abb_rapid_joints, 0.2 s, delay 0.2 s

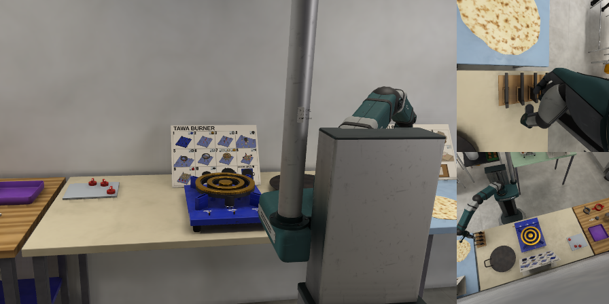R joints 43 64 47 77 88, 553 -419 980, 32 53 -79, -59 -54 -60, 17, tips 17 24 107, 17 69 108, 6 44 74. Torso joints 708. Base. Camera -855 432 1464, 96 -14 -26, -14 -99 3
MoveAbsJ [43.3,63.8,47.4,77.1,88.4], vmax, fine, tool0;
g_MoveTo 17.1;
Set_thumb [16.6,24.4,106.6];
Set_index [17.2,69.3,107.7];
Set_middle [6.3,43.5,74.0];
Set_torso [708.1];
Set_base [0.0,0.0,0.0];

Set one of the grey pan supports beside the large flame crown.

MoveAbsJ [44.2,65.5,46.5,84.2,102.8], vmax, fine, tool0;
g_MoveTo 17.2;
Set_thumb [16.8,23.7,106.4];
Set_index [17.4,69.6,107.7];
Set_middle [6.3,43.6,74.1];
Set_base [-0.1,0.0,0.0];
